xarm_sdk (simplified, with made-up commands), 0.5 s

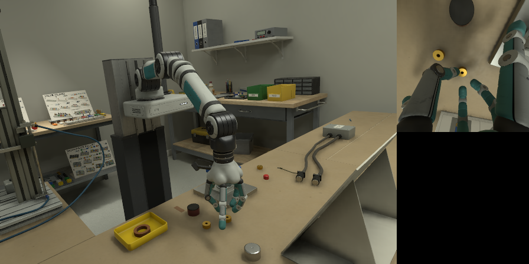R 730 -259 51, 0 0 -100, 65 76 0, 32, tips 0 -24 147, 109 -35 133, 15 19 147, -15 20 146, -113 -36 130. Camera 1165 -801 465, -68 70 -25, 73 68 -8
arm.set_servo_cartesian([730.5, -258.8, 51.4, 179.9, 0.0, 139.3])
arm.set_gripper_position(175)
arm.move_thumb(0.0, -24.1, 146.6)
arm.move_index(109.1, -35.0, 132.7)
arm.move_middle(14.6, 19.4, 146.6)
arm.move_ring(-14.7, 19.5, 146.4)
arm.move_little(-112.6, -36.4, 129.5)

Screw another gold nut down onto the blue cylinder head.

arm.set_servo_cartesian([730.4, -259.6, 21.3, 179.8, 0.0, 139.3])
arm.set_gripper_position(171)
arm.move_thumb(0.0, -23.0, 146.7)
arm.move_index(113.1, -36.3, 128.7)
arm.move_middle(14.2, 19.5, 146.6)
arm.move_ring(-14.7, 19.7, 146.3)
arm.move_little(-112.5, -36.3, 129.6)
